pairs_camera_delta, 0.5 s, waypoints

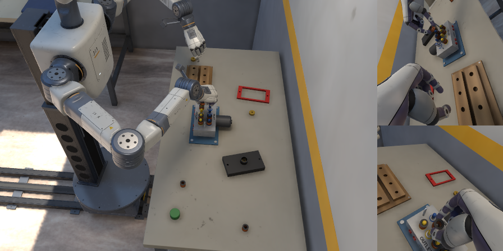R 58 -103 1383, -13 39 91, 90 -33 27, 7, tips 15 31 124, 16 62 126, 7 44 66, -10 42 59, -22 41 53. L 36 -319 1548, 25 56 79, -27 -75 61, 14, tips 15 -26 124, 15 -67 126, 6 -43 74, -10 -41 66, -21 -39 59. Base. Camera 1144, 0 -63 -77

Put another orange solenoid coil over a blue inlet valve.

R: position x=+0 y=+16 z=+24 rotation rx=+0.2 ry=+0.1 rz=+0.0 grip=-7 thumb thumb_x=+1 thumb_y=+7 thumb_z=-2 index index_x=+1 index_y=-7 index_z=-2 middle middle_x=+0 middle_y=+0 middle_z=+0 ring ring_x=+0 ring_y=+0 ring_z=+0 little little_x=+0 little_y=+0 little_z=+0 | L: position x=+0 y=+1 z=+0 grip=+1 thumb thumb_x=+0 thumb_y=+0 thumb_z=+0 index index_x=+1 index_y=+0 index_z=+0 middle middle_x=+0 middle_y=+0 middle_z=+0 ring ring_x=+0 ring_y=+0 ring_z=+0 little little_x=+0 little_y=+0 little_z=+0 | base forward=+0 left=+0 turn_left=+0.0
